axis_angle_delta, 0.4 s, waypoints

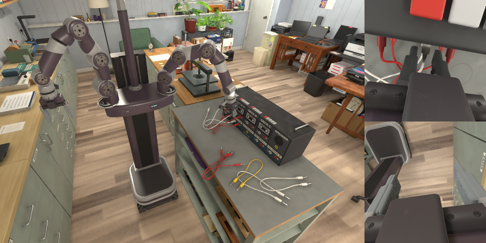R 150 -434 300, 0 0 -100, 0 -100 0, 94. L 277 590 120, -2 31 -95, 100 4 -1, 27. Base. Camera 1132 -148 889, -73 30 -62, 39 92 0

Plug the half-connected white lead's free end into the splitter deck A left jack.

right position: 0.0 -0.1 0.0; rotation: 0.67 -0.74 -0.04 0.1
left position: 0.1 -0.8 2.7; gripper: 3.0
base: 0.0 0.0 0.0
